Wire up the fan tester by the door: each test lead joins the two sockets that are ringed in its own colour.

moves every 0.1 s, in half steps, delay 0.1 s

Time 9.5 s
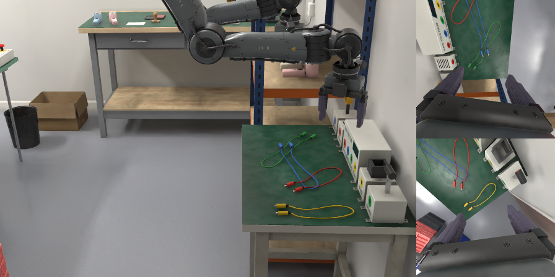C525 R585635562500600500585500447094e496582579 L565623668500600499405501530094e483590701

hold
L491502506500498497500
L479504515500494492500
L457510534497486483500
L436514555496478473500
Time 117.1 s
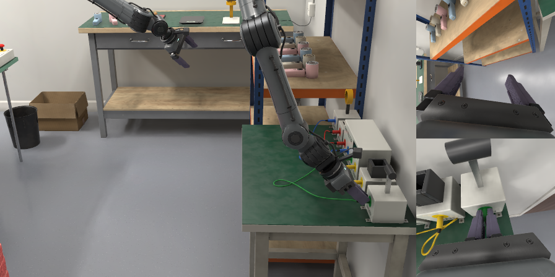C525 R607695555571570495493499400011e530577576 L478644768557571541467566433094e371560749

R500500500
hold
hold
hold
R500500500500500500510
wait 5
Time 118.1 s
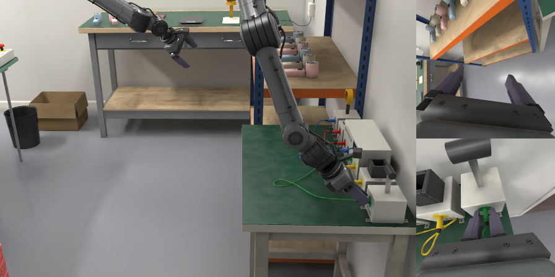C525 R607695555571571495493500400021e530577576 L478644768557571541467566433094e371560749

R500500500500500500539
R494496500
R484488501
R474476505
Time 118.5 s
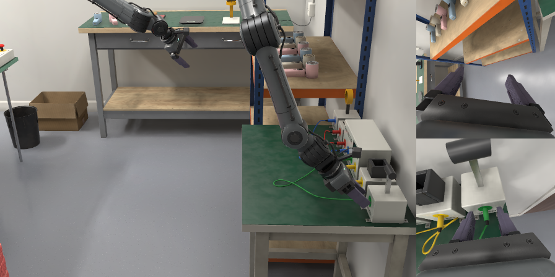C525 R606694555571571495493500400056e530576576 L478644768557571541467566433094e371560749

R466462514
R457456531
R447456552
R440460570
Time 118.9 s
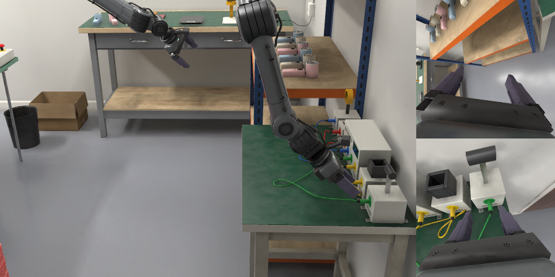C525 R597685560571571494493499400060e526566567 L478644768557571541467566433094e371560749

R438464580
R438464583
R438464586
R438464583
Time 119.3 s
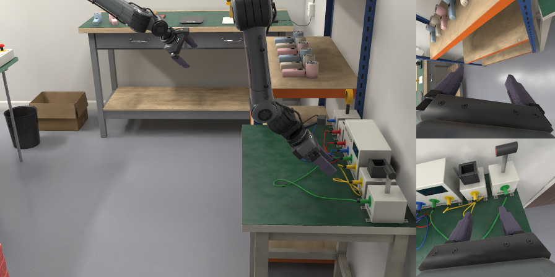C525 R584677578570571494493499400060e523557561 L478644768557571541467566433094e371560749

R440466581
R451474565
R467482546
R484490524
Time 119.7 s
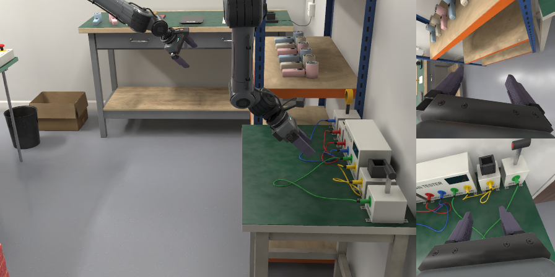C525 R572670593570571494493499400060e517556560 L477644768557571541467566433094e371560749

R494498508
hold
hold
hold
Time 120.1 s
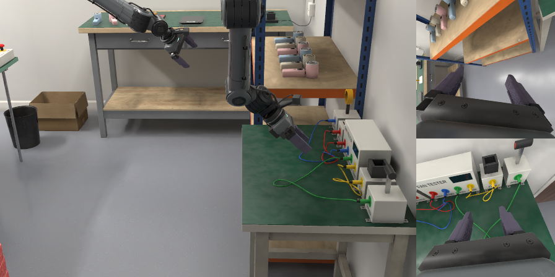C525 R571669595571571495493499400060e516556561 L478644768557571541467566433094e371560749

hold
hold
hold
hold
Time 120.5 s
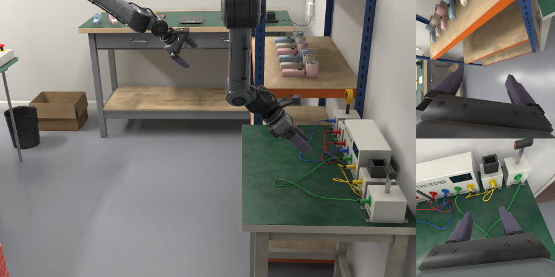C525 R571670595571571495493499400060e516556561 L478644768557571541467566433094e371560749

hold
hold
hold
hold
